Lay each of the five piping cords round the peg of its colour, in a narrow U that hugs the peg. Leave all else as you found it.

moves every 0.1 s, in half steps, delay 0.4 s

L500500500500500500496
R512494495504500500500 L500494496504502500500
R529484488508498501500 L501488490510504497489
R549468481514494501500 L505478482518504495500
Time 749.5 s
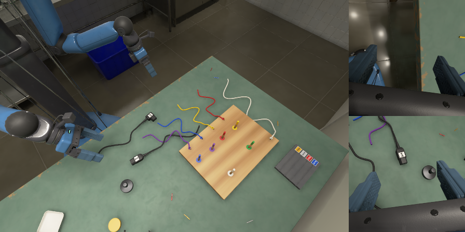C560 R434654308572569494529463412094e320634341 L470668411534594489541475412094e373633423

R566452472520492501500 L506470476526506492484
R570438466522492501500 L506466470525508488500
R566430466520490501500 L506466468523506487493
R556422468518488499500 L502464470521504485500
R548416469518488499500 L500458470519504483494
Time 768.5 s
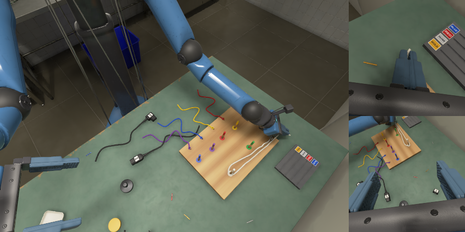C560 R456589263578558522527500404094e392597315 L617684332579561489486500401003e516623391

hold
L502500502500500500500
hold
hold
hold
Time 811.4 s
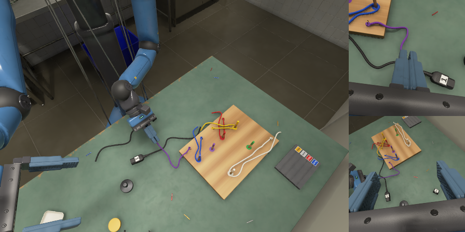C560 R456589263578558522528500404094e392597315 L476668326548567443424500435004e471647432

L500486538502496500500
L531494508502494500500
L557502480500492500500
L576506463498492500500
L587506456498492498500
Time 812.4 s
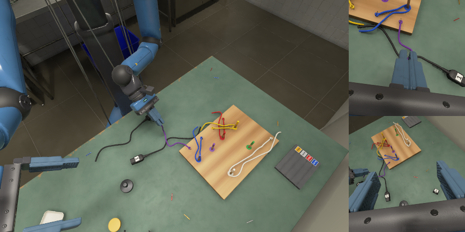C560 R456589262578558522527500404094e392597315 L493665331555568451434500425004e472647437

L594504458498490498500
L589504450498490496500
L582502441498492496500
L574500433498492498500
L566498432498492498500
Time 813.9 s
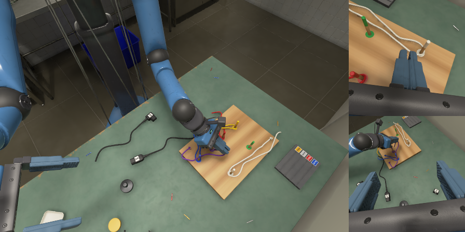C560 R456589263578558522527500404094e392597315 L546667306567563461450500413004e481642404

L517500523500496502500
L527500542500492502500
L509498556500490500500
L484500561502488500500
L453500557502488502500
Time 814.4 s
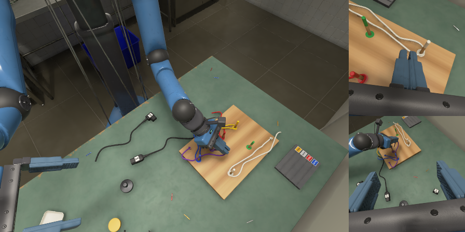C560 R456589262578558522527500404094e392597315 L548667309567564463452500412004e482642405

L429502545502486502500
L411504520500486502500
L402508498500484502500
L399518490502484502500
L403526488502484502500
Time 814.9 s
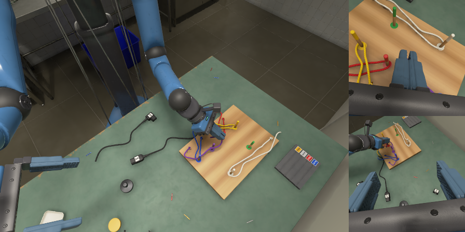C560 R456589263578558522528500404094e392597315 L540667323570565470461500408004e477645415

L415542491500486502500
L428556497500486502500
L444556500500488500500
L458544499500492500500
L470534500500494502500
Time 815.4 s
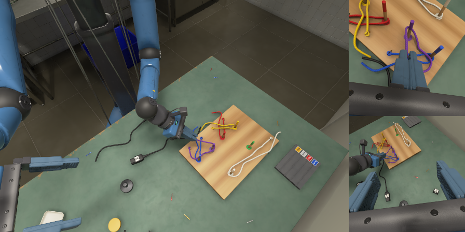C560 R456589262578558522527500404094e392597315 L514674321573566481475500403003e471644412

L476526502500496502500
L486514501
hold
L494500500500500502500
L494498500
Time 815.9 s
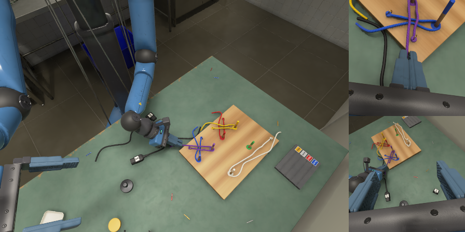C560 R456589262578558522527500404094e392597315 L502686321575565487483500401003e468643408

L498498500500500500500
hold
hold
hold
L496500500500500500519
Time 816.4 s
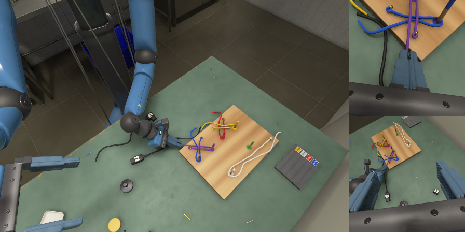C560 R456589263578558522527500404094e392597315 L503686321575565487483500401003e468643408

hold
L496498500500502502500
hold
hold
hold
hold
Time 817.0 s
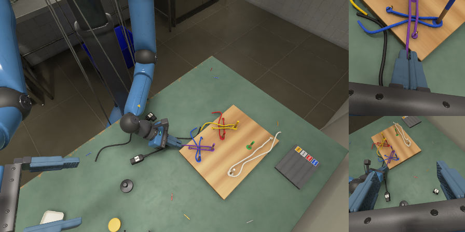C560 R456589263578558522527500404094e392597315 L502686321575565487483500401018e468643408

hold
hold
L502500502500500502500
hold
hold
hold
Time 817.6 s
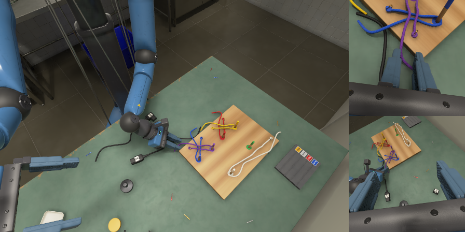C560 R456589263578558522527500404094e392597315 L502686321574565487483500402022e468643408

L480474501500508500503
L460444506500518500539
L459426521500524500500
L468418534502528502540
L487416549502528502540
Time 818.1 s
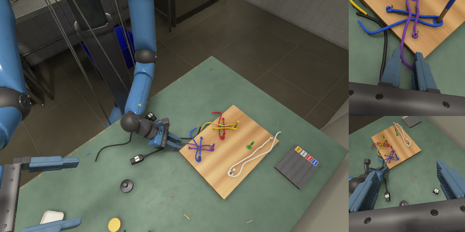C560 R456589262578558522527500404094e392597315 L502685321574566486482500402022e468644409

L502418560500528502540
L508422564500530502540
L510422563502528500527
L507432554502524500500
L505450542502518500500
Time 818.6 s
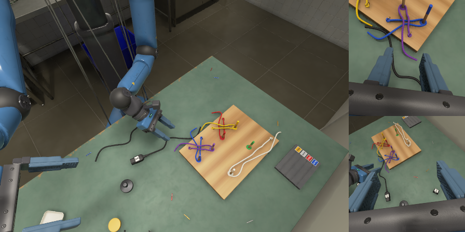C560 R455589263578558522528500404094e392597315 L494664330567567469458500409060e470647426

L503472524
L502490506500502498500
hold
L500502500500500500500
hold
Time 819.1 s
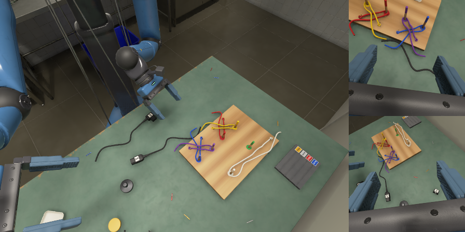C560 R456589263578558522528500404094e392597315 L496646344558568455439500421094e472647438

hold
hold
hold
hold
hold
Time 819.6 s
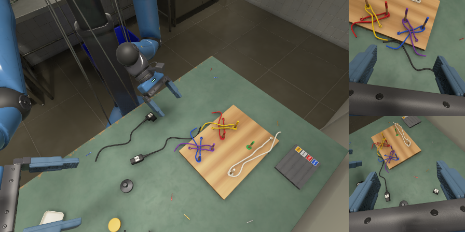C560 R456589262578558522527500404094e392597315 L496646344558568455438500421094e472647439

hold
hold
hold
hold
hold
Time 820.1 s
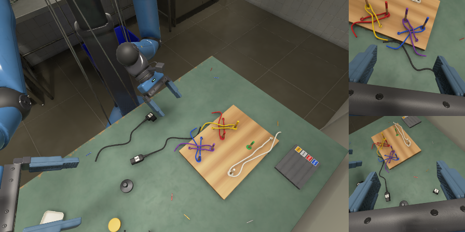C560 R456589262578558522527500404094e392597315 L496646344558568455439500421094e472647439

hold
hold
hold
